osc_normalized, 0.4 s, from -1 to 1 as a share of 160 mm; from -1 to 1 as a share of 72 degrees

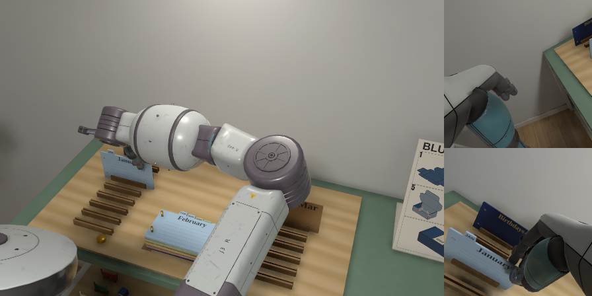R 818 39 118, 9 -2 -100, 99 -14 9, 5, tips 21 45 154, 34 70 155, 9 70 155. L 632 493 243, 0 0 -100, -100 0 0, 119, tips 21 13 152, 30 -130 154, 6 -130 154. Base. Camera -190 -407 985, 78 16 -61, 21 -98 1

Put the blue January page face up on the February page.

[0.000, 0.000, -0.003, 0.000, 0.000, 0.000, 1.00, 0.007, 0.032, -0.011, -0.004, -0.020, -0.007, -0.001, -0.020, -0.009, 0.000, 0.000, 0.000, 0.000, 0.000, 0.000, -1.00, 0.000, 0.000, 0.000, 0.000, 0.000, 0.000, 0.000, 0.000, 0.000, 0.000, 0.000, 0.000]
